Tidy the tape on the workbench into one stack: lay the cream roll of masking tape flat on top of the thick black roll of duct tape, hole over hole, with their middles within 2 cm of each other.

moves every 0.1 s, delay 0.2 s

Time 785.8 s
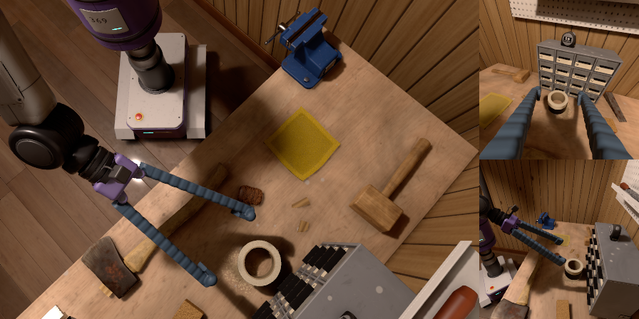C577 R494691245569559458448500415134e406544356

R500498501
hold
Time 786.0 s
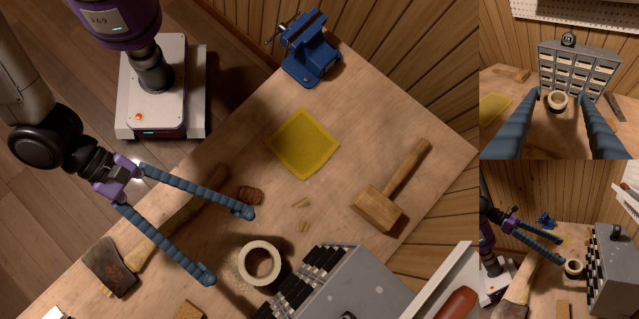C577 R494691245569559458448500414134e406543356

hold
hold
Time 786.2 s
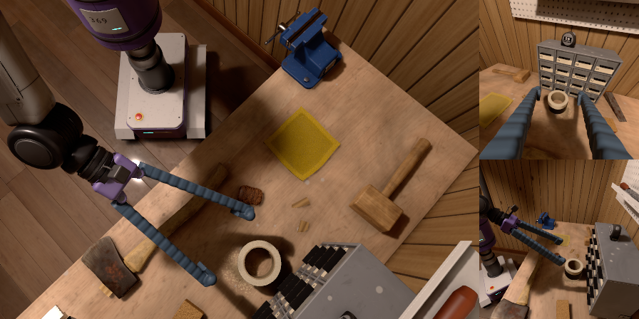C577 R494691245569559458448500414134e406543356

hold
hold
